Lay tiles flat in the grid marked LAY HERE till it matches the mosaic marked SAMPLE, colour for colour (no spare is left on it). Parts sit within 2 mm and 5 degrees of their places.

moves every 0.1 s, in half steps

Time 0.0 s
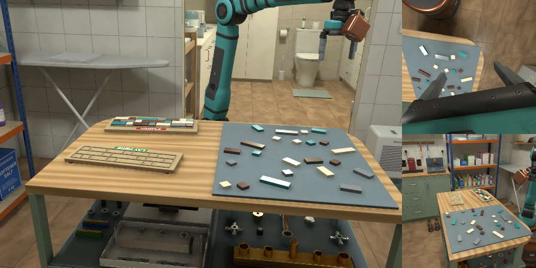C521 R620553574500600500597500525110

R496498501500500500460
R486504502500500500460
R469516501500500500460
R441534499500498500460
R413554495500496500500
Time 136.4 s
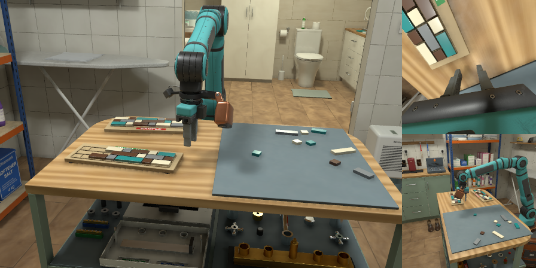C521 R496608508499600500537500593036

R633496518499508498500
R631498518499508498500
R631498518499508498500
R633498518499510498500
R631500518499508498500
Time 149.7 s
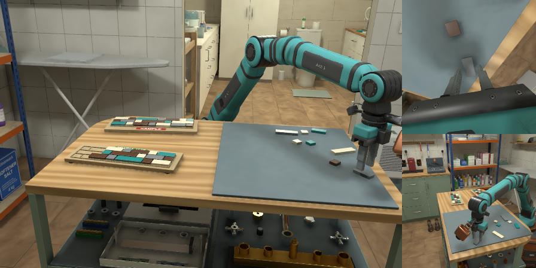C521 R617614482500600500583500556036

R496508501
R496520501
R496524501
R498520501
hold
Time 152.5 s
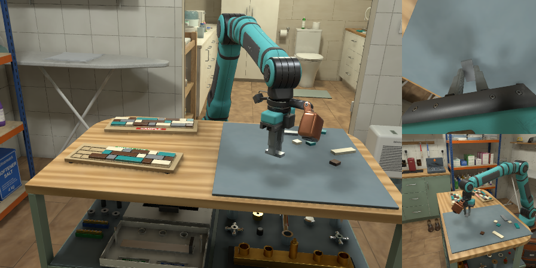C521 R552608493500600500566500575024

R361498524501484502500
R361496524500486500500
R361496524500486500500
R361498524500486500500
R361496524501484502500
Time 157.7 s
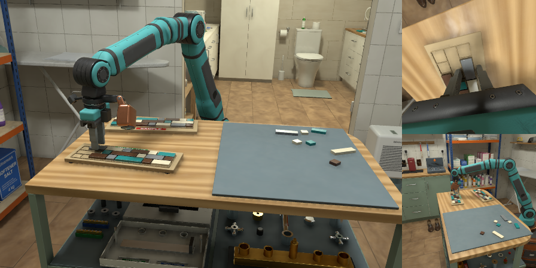C521 R421614515500600500519500598036

R571448512500488500500
R603458517500484500500
R625474520500484500500
R637488523500484500500
R641494524500484500500
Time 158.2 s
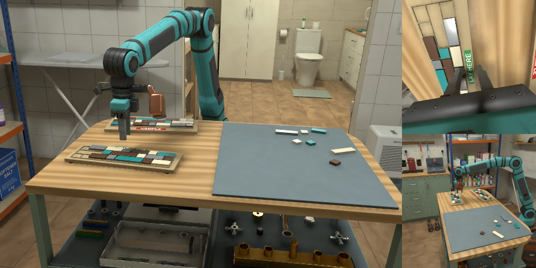C521 R444608518499600500508500600036

R641496524499484498500
R641498522499484498500
R641496522499484498500
R641496522500484500500
R641496524500484500500
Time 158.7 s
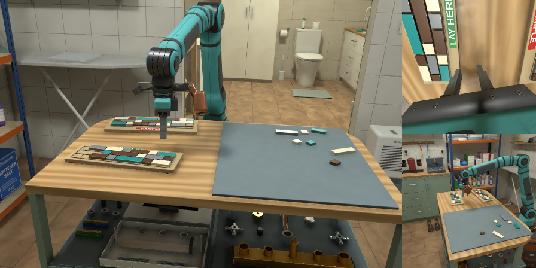C521 R474608522499600500496500600036

R641496524499484498500
R641498524501484498500
R641496522501484498500
R641498522499484498500
R641496522499484498500
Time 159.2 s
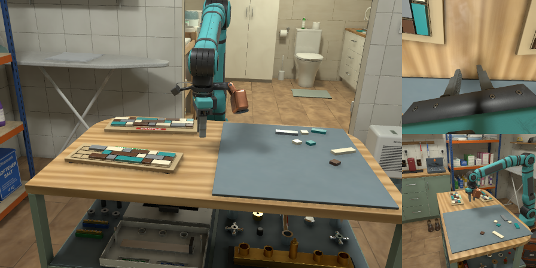C521 R504608527500600500484500599036

R641496524499484498500
R641498524500484500500
R641498522500484500500
R641496522499484498500
R641496522499484498500
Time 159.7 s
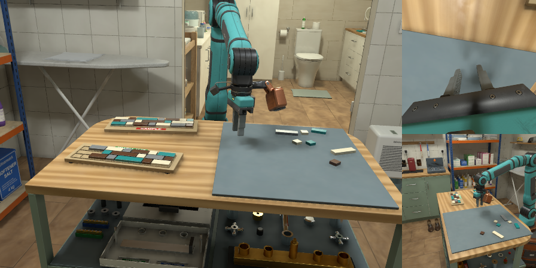C521 R535608531499600500472500596036

R641496522499484498500
R641498522501484498500
R641498522501484498500
R641500522501484498500
R639502522500484500500
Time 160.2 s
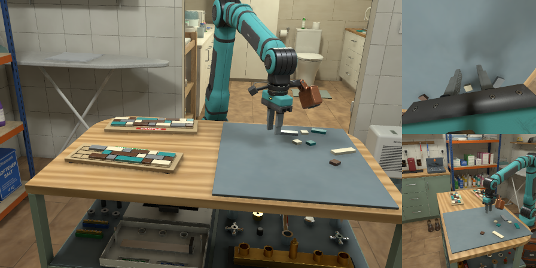C521 R565608535500600500460500592036

R627510520500484500500
R610518517499486498500
R577524512499488498500
R544526507499490498500
R518518503
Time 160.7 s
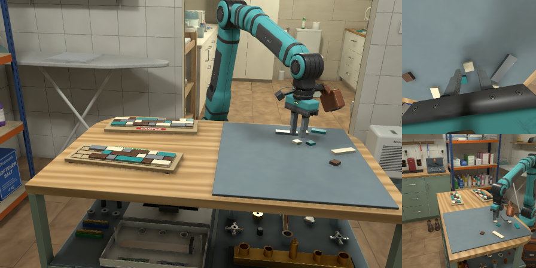C521 R584613538499600500452500588036

hold
hold
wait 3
R498498501
R496498501
hold
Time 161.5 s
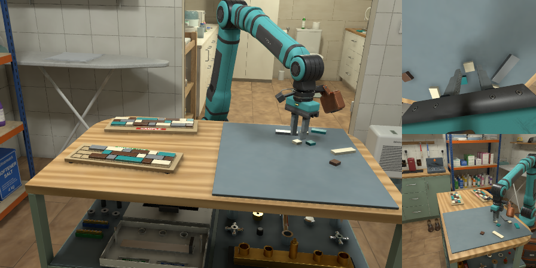C521 R584613538500600500451500587036

hold
hold
R498510501
R498522501
R498526501
R501520502
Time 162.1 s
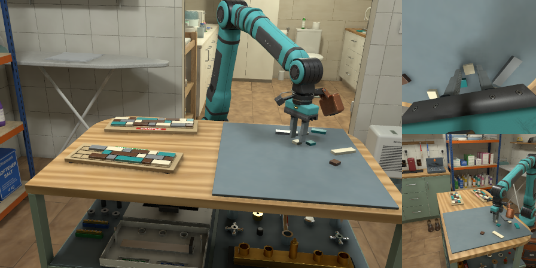C521 R584617538500600500451500587036

R501510502
hold
hold
R499498502500500500464
hold
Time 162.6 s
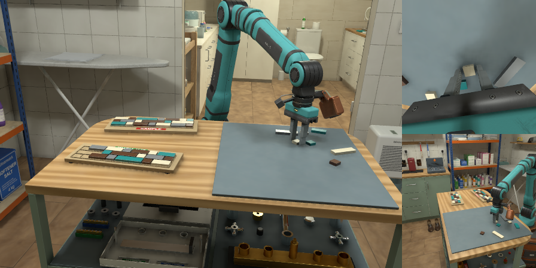C521 R584618538500600500451500587035

hold
hold
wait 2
R496484501
R489470499500502500500
R465450494500506500500
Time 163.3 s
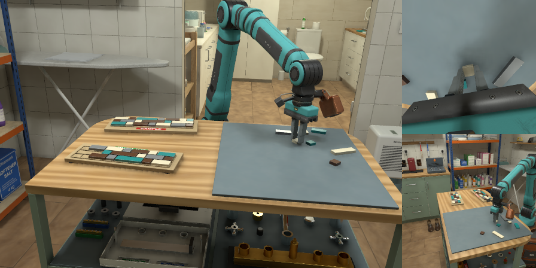C521 R583616538500600500452500587024

R436442488500510500500
R404450479500514500500
R379468474500514500500
R368486471500516500500
R363494471500516500500
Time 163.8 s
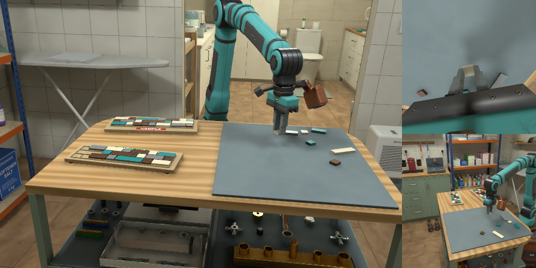C521 R564608533501600500460500592024

R364496473501516502500
R362498473499516502500
R362498473499514502500
R363498471499514502500
R363498471501514502500
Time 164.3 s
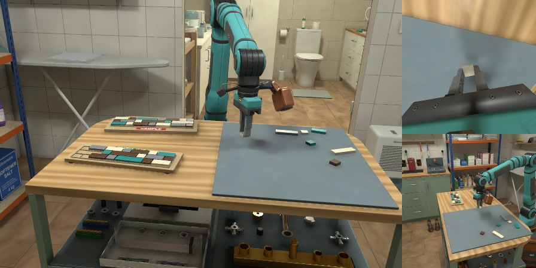C521 R534608527501600500470500596024

R363498471501516502500
R364498473500516500500
R364498473498516501500
R364498473499516502500
R363498471499514502500
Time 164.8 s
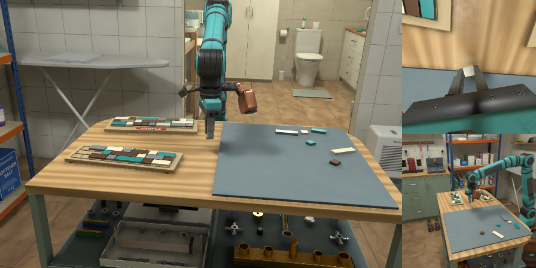C521 R505608521501600500482500598024

R365498470501514502500
R365496470501514502500
R366498472501516502500
R364498473499516502500
R364498473498516501500
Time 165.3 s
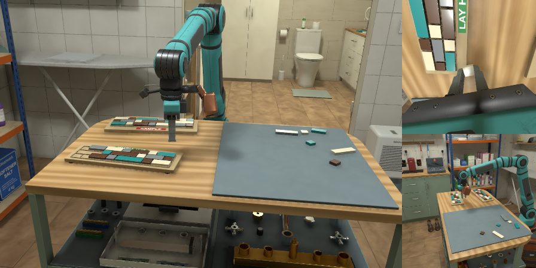C521 R475608515500600500493500600024

R364498473498516501500
R366498472501514502500
R366496472501514502500
R366496472501514502500
R366498472498516501500
